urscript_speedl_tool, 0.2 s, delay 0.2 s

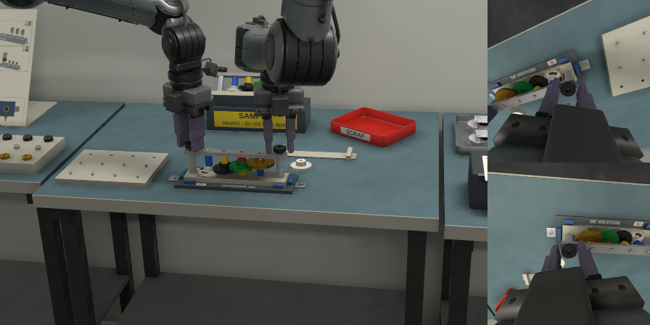R 45 606 1501, -1 100 0, -100 -1 -3, 32. L -136 607 1542, 0 100 0, -72 -1 69, 32. Base. Camera 693, -2 39 92, 100 4 0

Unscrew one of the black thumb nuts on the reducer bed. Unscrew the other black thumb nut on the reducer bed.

speedl(in_tool([0.000, 0.000, 0.000, 0.00, 0.00, 0.00]), a=5) # right
rq_move(217) # right
speedl(in_tool([0.001, -0.002, 0.000, -0.01, 0.01, 0.01]), a=5) # left
rq_move(217) # left
set_base([0.000, 0.000, 0.00])
